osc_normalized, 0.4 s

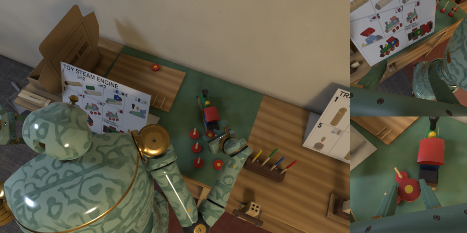R 116 -489 107, 70 9 -71, 13 -99 0, 43. L 369 144 218, -5 -71 -70, -100 7 0, 84. Base. Camera -233 -185 1131, 42 -18 -89, -40 -91 -1

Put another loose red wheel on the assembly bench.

[-0.231, -0.045, -0.413, 0.000, 0.007, -0.056, 0.41, 0.000, 0.000, 0.000, 0.000, 0.000, 0.000, -0.53, 0.000, 0.000, 0.000]
